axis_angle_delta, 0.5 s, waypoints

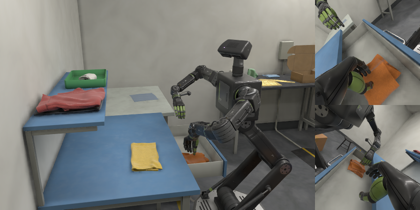R 299 -242 882, -1 35 -94, 1 94 35, 56, tips 15 11 124, 21 83 125, 4 83 125, -13 83 121, -28 86 109. L 296 61 767, 0 5 -100, 0 100 5, 23, tips 15 -28 124, 21 -65 125, 4 -65 125, -13 -66 122, -28 -67 110. Base. Camera 725 1529 1574, -13 -94 -31, -99 15 -1

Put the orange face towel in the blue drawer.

right gripper: 5.7; thumb: 0.0 0.0 0.0; index: 0.0 0.0 0.0; middle: 0.0 0.0 0.0; ring: 0.0 0.0 0.0; little: 0.0 -0.1 0.0
left position: 0.2 -0.6 0.0; rotation: 1.00 -0.05 -0.01 3.9; gripper: 3.2; thumb: 0.0 0.5 0.0; index: 0.0 -0.6 0.0; middle: 0.0 -0.5 0.0; ring: 0.0 -0.6 0.0; little: 0.0 -0.7 0.0
base: 0.0 0.0 0.0
